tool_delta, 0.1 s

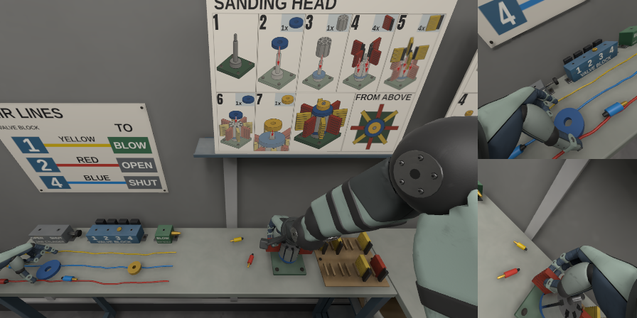R 100 544 364, -16 99 1, -5 -1 100, 11, tips 13 26 105, 20 49 106, 5 49 106, -8 36 47. L -586 622 330, 41 91 1, 0 1 -100, 50, tips 12 3 105, 13 -82 106, 5 -36 62, -8 -33 55. Base. Head 0 35. Camera 653, 0 58 82, 100 0 0

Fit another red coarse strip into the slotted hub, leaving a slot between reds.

R502499473500500502503t500498500i500502500m500502500r500500500 L500501500t500500500i500500500m500500499r500500500 B500500500
